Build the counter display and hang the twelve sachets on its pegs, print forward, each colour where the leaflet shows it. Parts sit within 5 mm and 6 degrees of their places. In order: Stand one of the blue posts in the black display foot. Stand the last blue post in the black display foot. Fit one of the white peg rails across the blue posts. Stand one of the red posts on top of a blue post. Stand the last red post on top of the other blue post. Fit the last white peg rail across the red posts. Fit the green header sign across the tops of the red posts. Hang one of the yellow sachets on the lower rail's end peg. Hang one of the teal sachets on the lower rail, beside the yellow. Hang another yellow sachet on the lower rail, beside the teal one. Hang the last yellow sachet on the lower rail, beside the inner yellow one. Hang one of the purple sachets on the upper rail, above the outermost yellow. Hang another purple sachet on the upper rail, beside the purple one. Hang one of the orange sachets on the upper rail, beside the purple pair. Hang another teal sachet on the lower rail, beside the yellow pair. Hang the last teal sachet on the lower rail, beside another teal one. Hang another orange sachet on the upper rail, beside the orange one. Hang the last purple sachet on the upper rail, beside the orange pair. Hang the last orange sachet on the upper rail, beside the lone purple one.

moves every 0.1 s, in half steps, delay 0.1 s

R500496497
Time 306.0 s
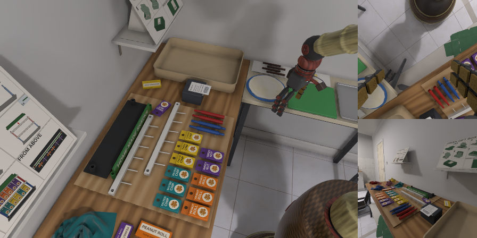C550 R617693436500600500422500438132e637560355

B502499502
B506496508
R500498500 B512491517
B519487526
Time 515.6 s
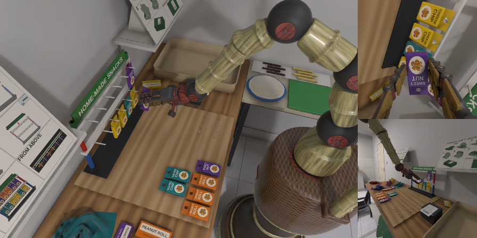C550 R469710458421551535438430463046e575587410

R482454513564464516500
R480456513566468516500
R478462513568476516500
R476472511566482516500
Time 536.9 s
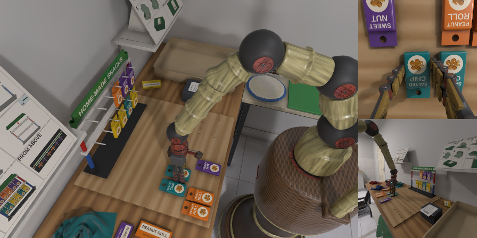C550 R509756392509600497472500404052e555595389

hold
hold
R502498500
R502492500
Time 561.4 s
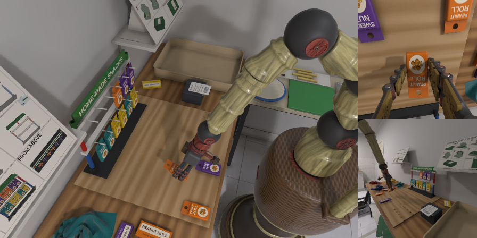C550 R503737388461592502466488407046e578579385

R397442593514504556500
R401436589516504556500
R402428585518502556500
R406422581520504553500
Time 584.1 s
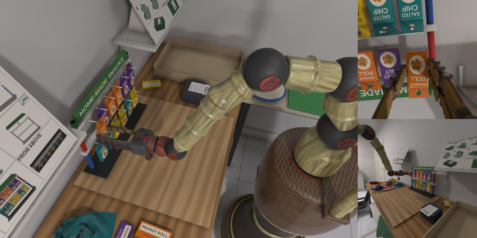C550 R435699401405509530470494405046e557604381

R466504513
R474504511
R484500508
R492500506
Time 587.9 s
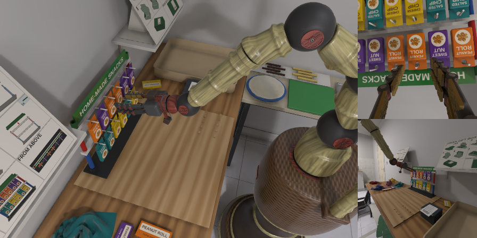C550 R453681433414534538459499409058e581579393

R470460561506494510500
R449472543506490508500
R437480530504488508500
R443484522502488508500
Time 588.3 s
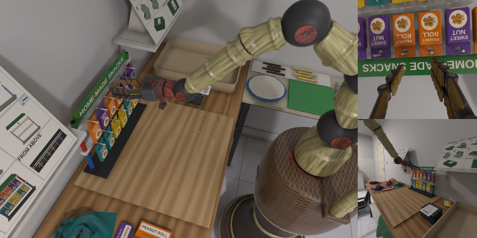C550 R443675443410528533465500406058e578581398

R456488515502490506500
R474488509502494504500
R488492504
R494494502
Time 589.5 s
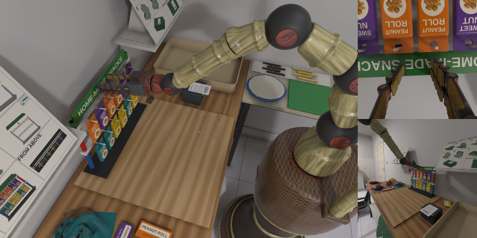C550 R433674446408525529470500405058e572586401

R496496504
R494496504
R494496504
R496496504
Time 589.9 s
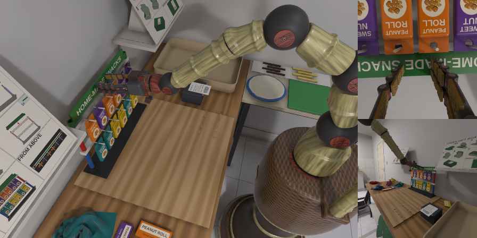C550 R432674446408525529470500405058e571586402

R496496502
R496494502
R496494502
hold
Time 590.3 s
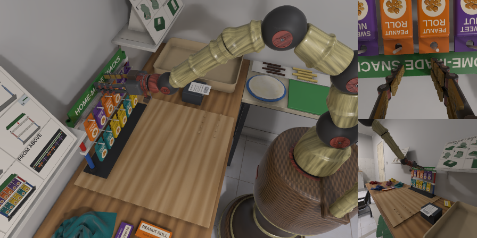C550 R431674446408525529470500405058e570587402

R502498502
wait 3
R504498502
R506496500
R508496500
R510496500
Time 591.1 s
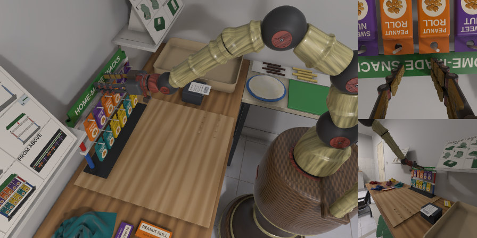C550 R431674446408525529470500405058e570587402

R510496500
R508496500
R508494498
R508494498
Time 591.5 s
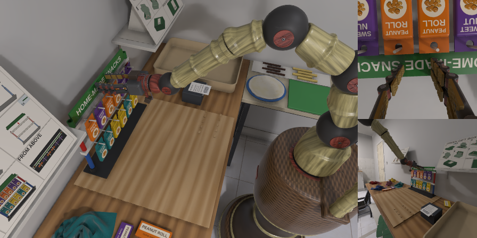C550 R432674446408525529470500405058e571586402

R510494500
R510496500
R510498500
R508498500
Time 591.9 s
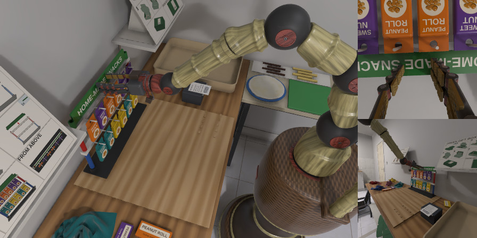C550 R433673446408525530470500405058e572585402

R510498500
R514498498
R528496493500500498500
R542496489498500496500
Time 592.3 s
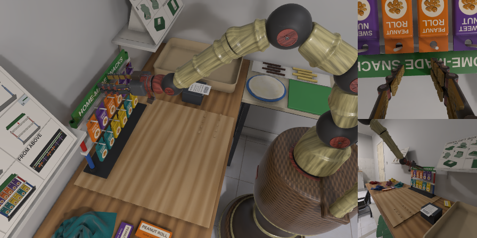C550 R435674445408525529470500405058e574584401

R565498480498500492500
R581506476496500488500
R591524473496500486500
R589546473496500486500
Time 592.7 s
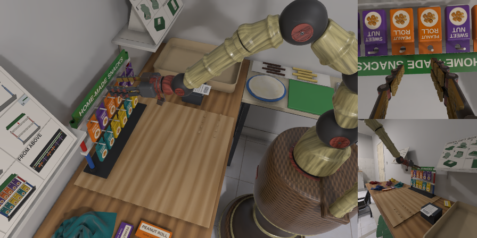C550 R448675441409531529470500405058e584578398

R581574476496500486500
R569586480496500486500
R560588482496500486500
R554578484496500488500
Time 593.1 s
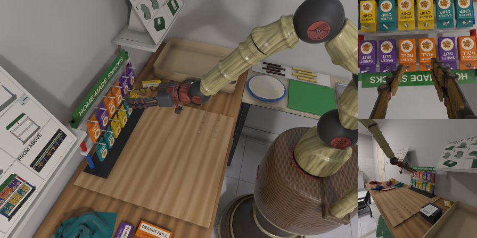C550 R462687436412539528470500405058e586578397

R546562487496500490500
R538548491498500492500
R526532495498500494500
R518520497
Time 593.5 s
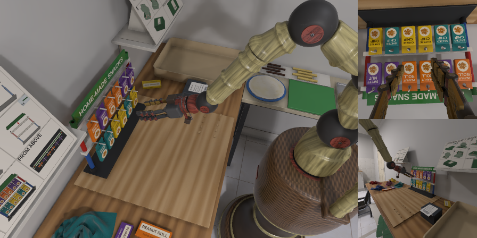C550 R472702433415546527470501405058e584581398

R508506500
hold
hold
hold
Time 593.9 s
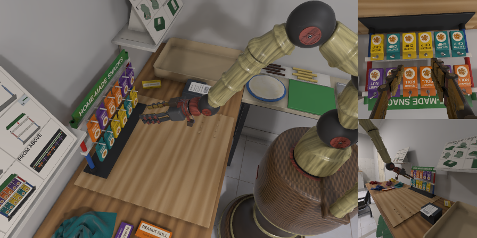C550 R473704433416547527470500405058e584582398

hold
hold
hold
hold
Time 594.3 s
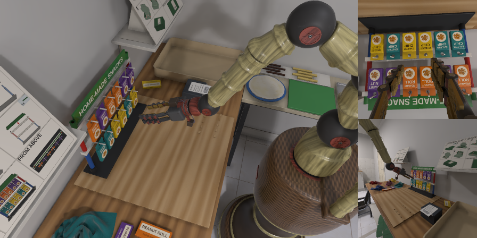C550 R473704433416547527470500405058e584581398

hold
hold
hold
hold
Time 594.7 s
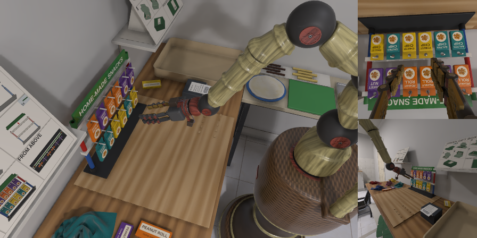C550 R473704433416547527470500405058e584581398

done
